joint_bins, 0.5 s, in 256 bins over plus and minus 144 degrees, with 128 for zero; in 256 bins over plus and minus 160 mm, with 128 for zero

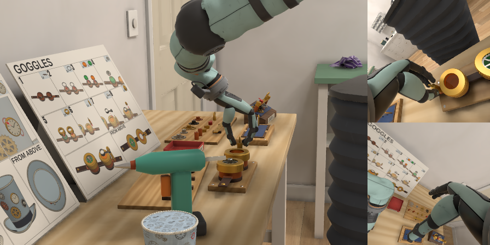R joints 123 43 -92 116 -124 89 -104, 405 1 406, 0 0 -100, 100 0 0, 81, tips 13 -10 103, 18 89 104, 3 90 105. L joints 57 32 -73 78 129 -88 -68, 375 65 64, 1 1 -100, 78 63 1, 13, tips 13 -26 104, 20 -53 106, 5 -52 105. Torso joints 362. Camera -214 1082 374, 57 -79 -22, -81 -58 -3

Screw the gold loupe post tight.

128 128 128 128 128 128 128 255 128 128 128 128 128 128 128 128 128 119 139 129 150 85 161 184 41 128 128 128 128 128 128 128 128 128 128
